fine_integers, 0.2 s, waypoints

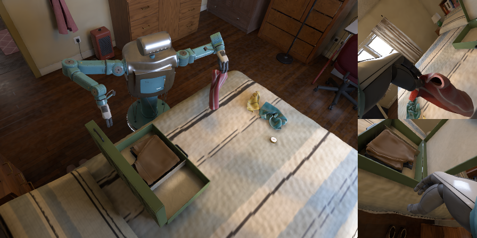R 468 -369 196, -7 0 -100, 100 2 -7, 42, tips 15 18 124, 21 75 126, 4 75 125. L 424 425 420, 33 6 -94, -94 -9 -33, 1, tips 15 -35 124, 20 -53 124, 4 -50 126. Base. Camera 1435 -305 1409, -56 25 -79, 32 95 7
46812,-36943,19564,-21563,-22094,801,4170,1527,1835,12446,2127,7478,12569,398,7532,12547,42394,42479,42042,-21221,19141,-2996,132,1484,-3509,12411,2001,-5302,12446,404,-4979,12650,0,0,0

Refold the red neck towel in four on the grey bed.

46784,-36954,19582,-21559,-22095,770,4199,1526,1762,12439,2130,7471,12571,394,7538,12543,44565,39056,42142,-20905,19529,-3066,10,1682,-5282,11786,1975,-4309,12028,481,-4045,12144,-561,1421,322
